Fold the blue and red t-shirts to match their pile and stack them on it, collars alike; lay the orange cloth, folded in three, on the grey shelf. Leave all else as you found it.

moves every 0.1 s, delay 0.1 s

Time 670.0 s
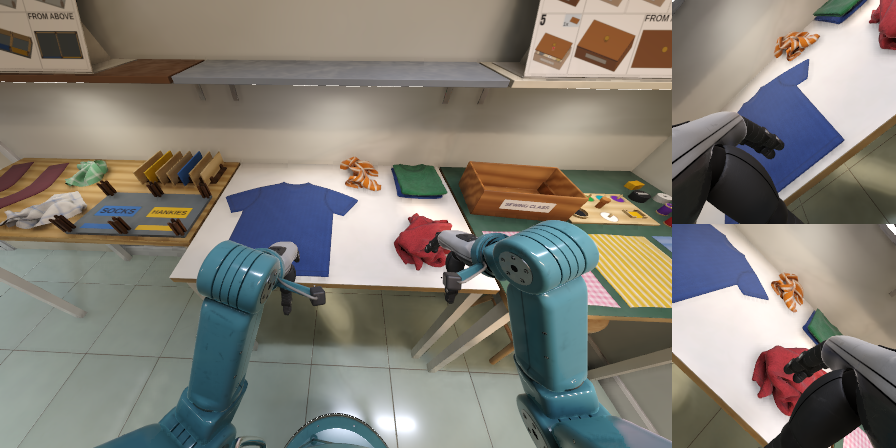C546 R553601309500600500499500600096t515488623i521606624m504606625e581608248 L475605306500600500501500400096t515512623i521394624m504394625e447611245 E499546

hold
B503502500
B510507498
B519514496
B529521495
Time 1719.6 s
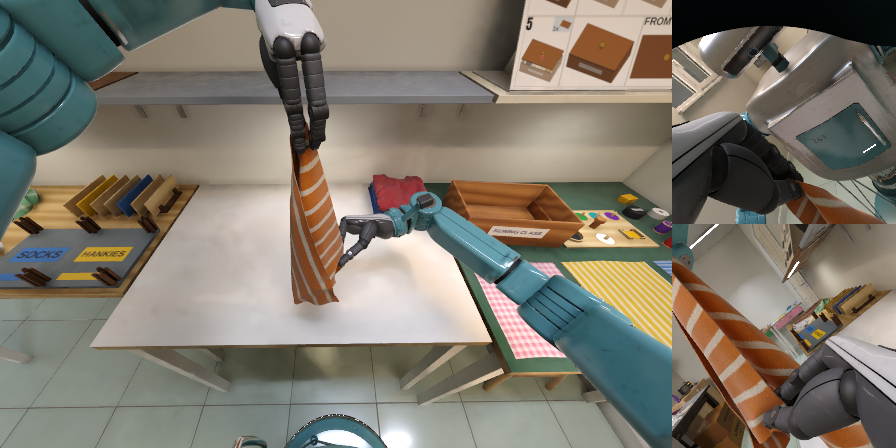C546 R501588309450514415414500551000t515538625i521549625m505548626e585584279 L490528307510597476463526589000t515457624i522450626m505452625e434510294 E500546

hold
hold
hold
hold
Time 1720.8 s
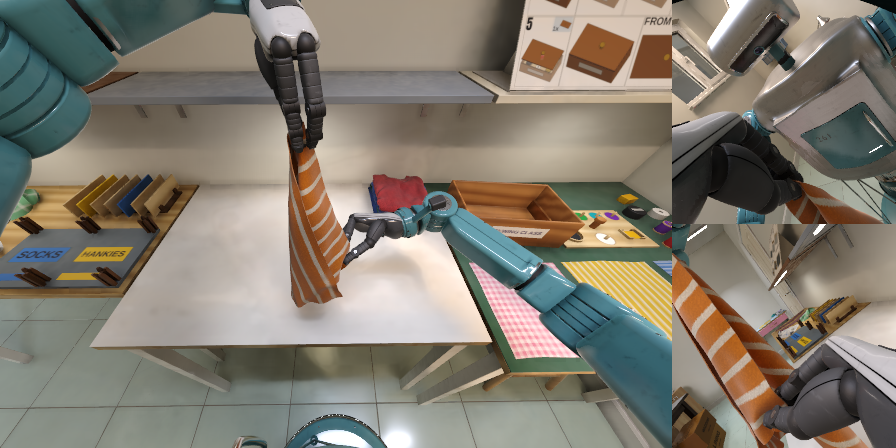C546 R504586310439523424422500563000t515538625i521549625m505548626e596582273 L488528308514595473456530585000t515457624i522450626m505452625e430511294 E500546

R511492502505512496500 L494501506497492498500
R511491503505512495500 L493501506497492498500
R511490503505511494500 L493501507497492497500
R511490504505511493500 L493501508496492497500
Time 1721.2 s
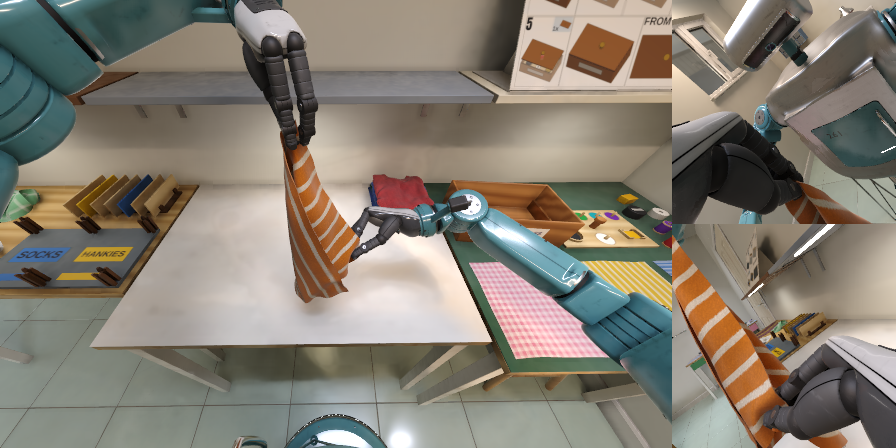C546 R508583311429533438435499576000t515539625i521549625m505548626e606578268 L486529311520594471448535578000t515457624i522449626m505452625e425513294 E500546

R510490505504511492500 L492502508497491497500
R510489506504510492500 L492502509497491497500
R509488507504510492500 L491501509497491497500
R509489508504511491500 L491501510497491497500
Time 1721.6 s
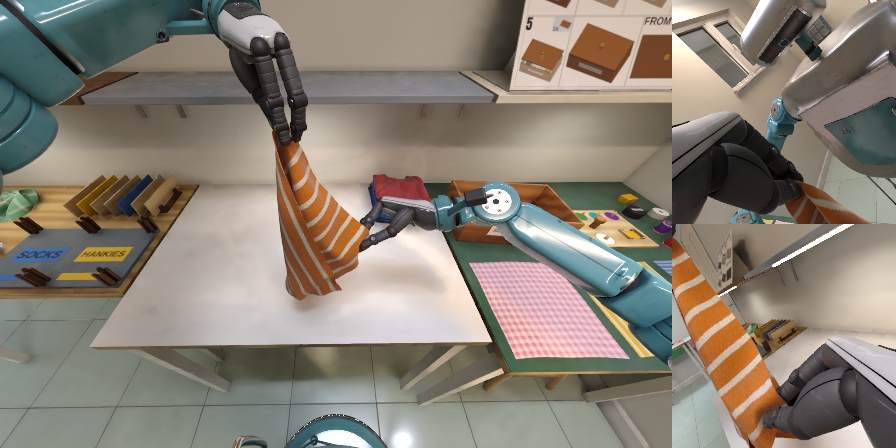C546 R513578314425545453447501585000t515539625i521549625m505548626e613570266 L483529314528591469440541568000t515457624i522449626m505452625e419516294 E500546

R509488510504511491500 L491502511497491497500
R509488510504510491500e509478501 L491502512497490497500
R509488511504510492500 L490502512497490497500
R508488512504511492500 L491502512497490496500
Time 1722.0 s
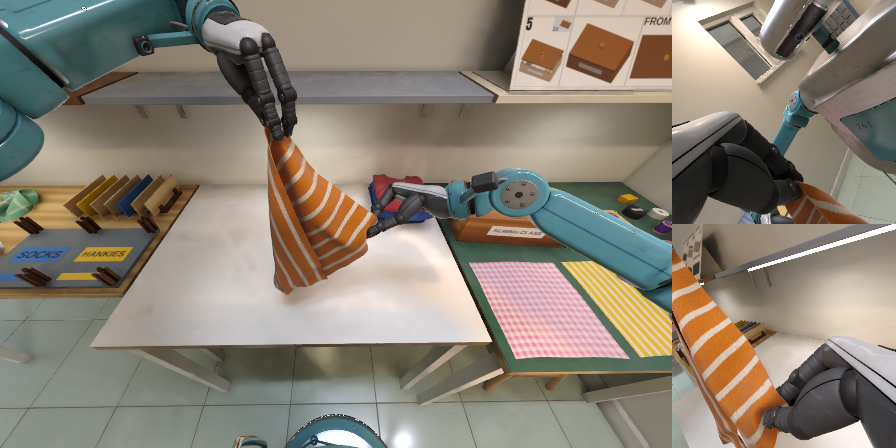C546 R517574319425558467461502592000t515539625i521549625m505548626e617561266 L480530319536588470433547557000t515457624i522449626m505453625e413518293 E500546

R508488513504511492500 L491503514497489496500
R507487514504510491500 L491504515497489496500
R507486515503509491500 L491504516497488495500
R506486516503509491500 L491505516497487495500
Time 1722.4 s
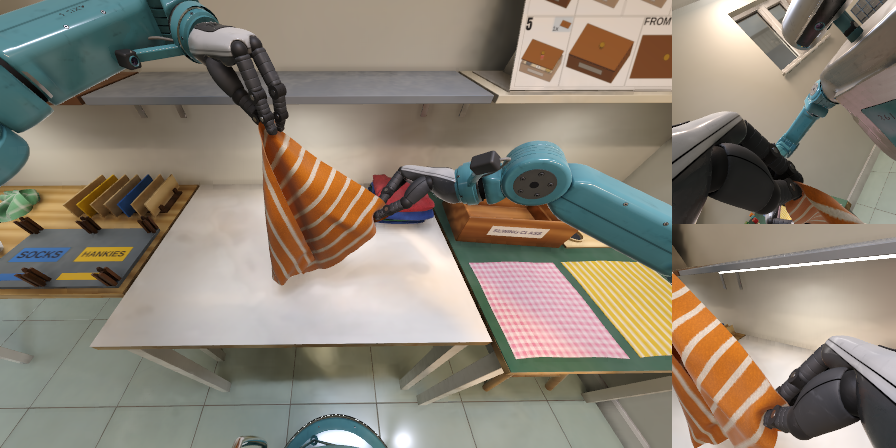C546 R520569325429568482476500597000t515539625i521549625m505548626e617555269 L476531325546584472428554544000t515457624i522449626m505453625e408522292 E500546

R506487516502509490500 L492507516498487495500
R506488516501508490500 L492508516498487495500
R505488517500507490500 L493510516498486496500
R504488518500507489500 L493510517499486496500
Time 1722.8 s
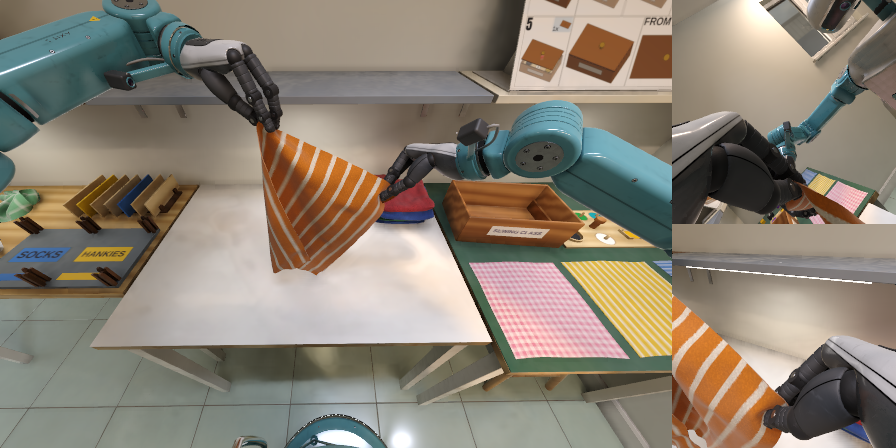C546 R523563332438578492489501599000t515539625i521549625m505548626e613550275 L473534333557580479425561527000t515457624i522449626m505453625e401526289 E500546

R503488518501506488500 L493510518500487496500
R503489519502505488500 L494511519500487496500
R502490520503503488500 L496512520499487496500
R501490520505501487500 L497513521499487497500
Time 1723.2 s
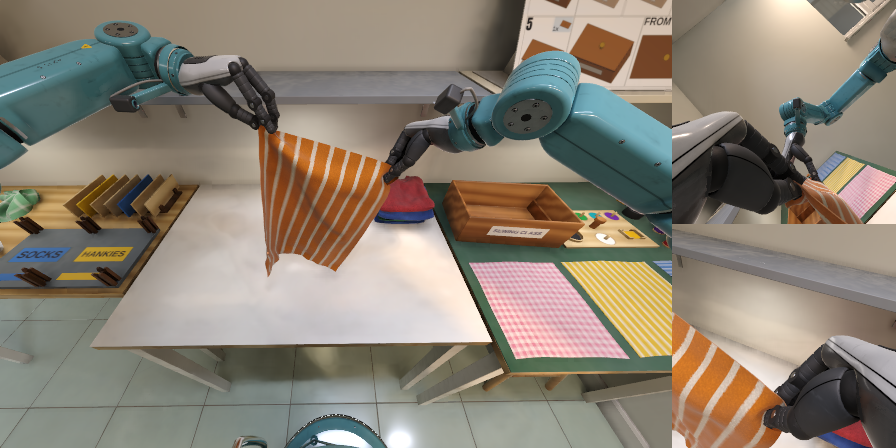C546 R525559341452588498497500600000t515539625i521549625m505548626e607544282 L471539341564576490425565511000t515457624i522449626m505453625e397530287 E500546

R501491518506500487500 L497512521500488497500
R501492517506499487500 L497512519500489497500
R501493517507498488500 L498512518500490498500
R500494516507498488500e489487507 L499512517500491498500
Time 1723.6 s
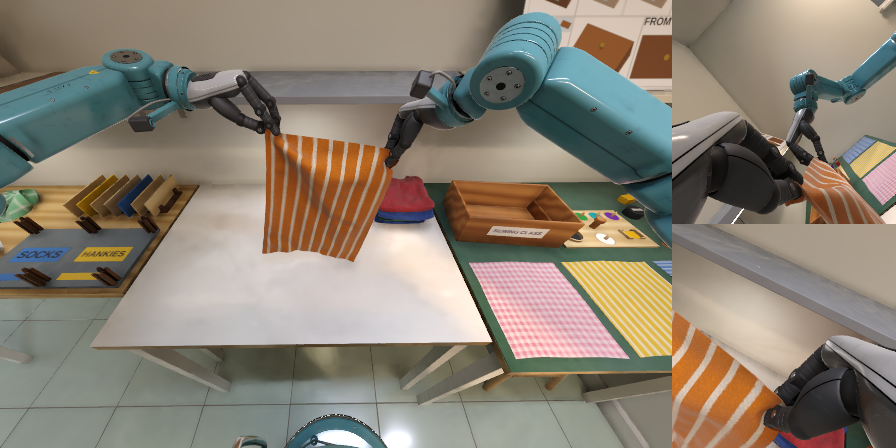C546 R526555349469595505495493600000t515539625i521549625m505548626e600539287 L470544350569573501427569498000t515457624i522449626m505453625e396534287 E500546

R500495514507497488500 L499512517501491498500
R499495513507496488500 L498512516501492499500
R499496513507495489500 L498511516500493499500
R499497512507495490500 L499511515500494499500
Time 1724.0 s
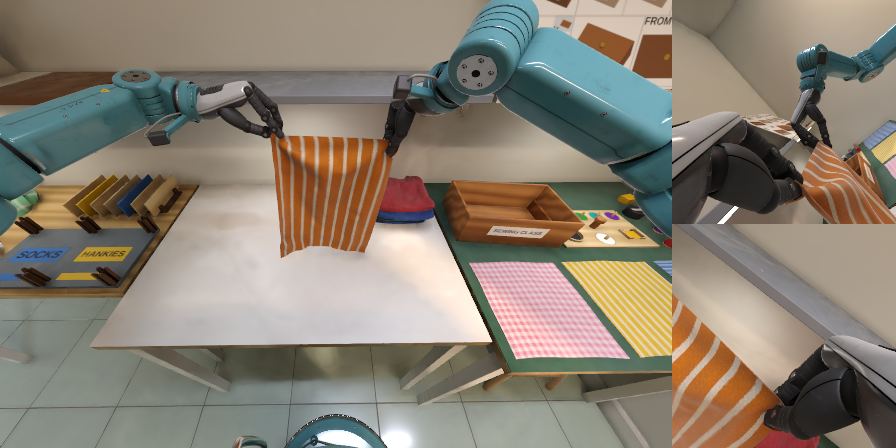C546 R527553355486598514488484598000t515539625i521549625m505548626e596534289 L470549358569571509429570490000t516457624i522449626m505453625e397537288 E500546

R499499509505496492500 L499509511501495500500
R499499506504497494500 L499506507501496500500
R500499503502498497500 L499503504
hold
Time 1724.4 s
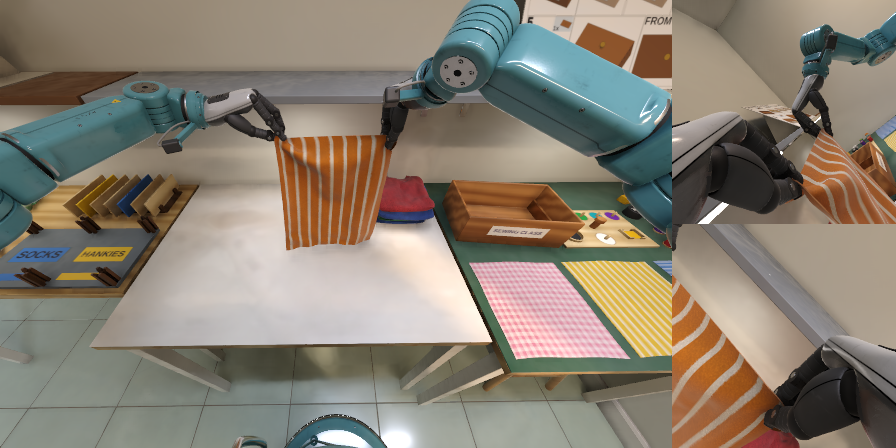C546 R527553359496598520481480596000t515539625i521549625m505548626e594533291 L469552362569571514431571486000t516457624i522449626m505453625e397539288 E500546

hold
hold
hold
hold
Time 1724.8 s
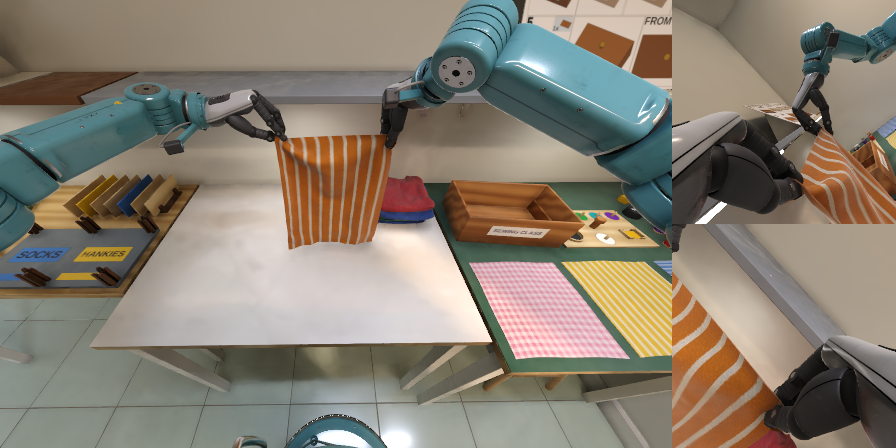C546 R527553359496598520480480596000t515539625i521549625m505548626e594533291 L469552362569571514431571486000t516457624i522449626m505453625e397539288 E500546

hold
hold
hold
hold
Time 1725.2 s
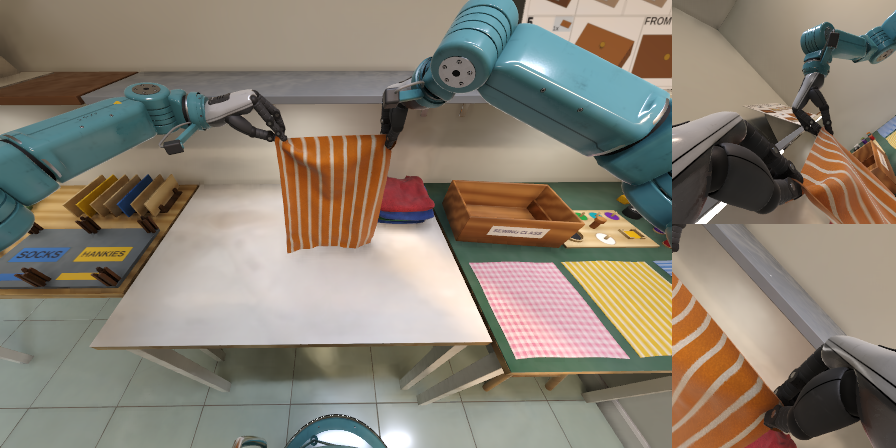C546 R527553359496598520481480596000t515539625i521549625m505548626e594533290 L469552362569571514431571486000t516457624i522449626m505453625e397539288 E500546

hold
hold
hold
hold
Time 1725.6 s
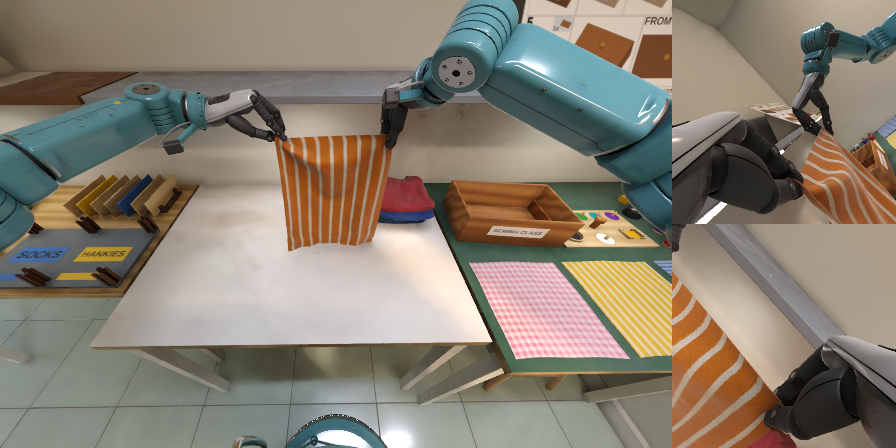C546 R527553359496598520481480596000t515539625i521549625m505548626e594533290 L469552362569571514431571486000t516457624i522449626m505453625e397539288 E500546

hold
hold
hold
hold
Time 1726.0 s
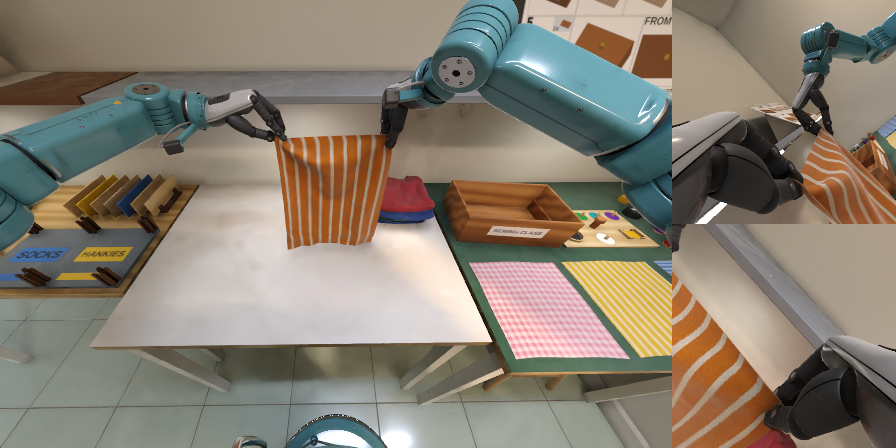C546 R527553359496598520481480596000t515539625i521549625m505548626e594533290 L469552362569571514431571486000t516457624i522449626m505453625e397539288 E500546

hold
hold
hold
L499500499
R500504497 L499503496
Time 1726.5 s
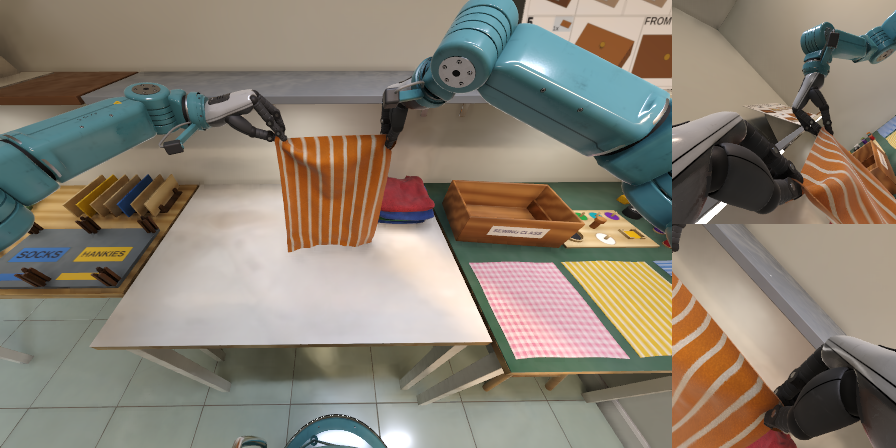C546 R527553359496598520481480596000t515539625i521549625m505548626e594533290 L469552362569571514431571486000t516457624i522449626m505453625e397539288 E500546

R500508494 L499507493e492499494
R501511490 L500511488
R501512487 L500512484
R501513484500499500500 L500513482
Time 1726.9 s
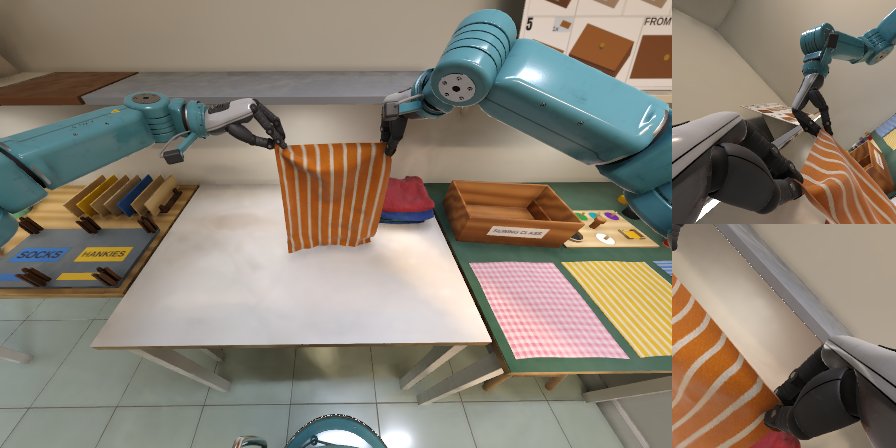C546 R527557355496598520481480596000t515539625i521549625m505548626e596536289 L469557357569571515431571486000t516457624i522449626m505453625e392540285 E500546

R500511482 L499511481500501500500
R500510481498499500500 L499510480500502500500
R500509480497498499500 L499509480500502500500
R501510480497497499500 L500510481500502500500
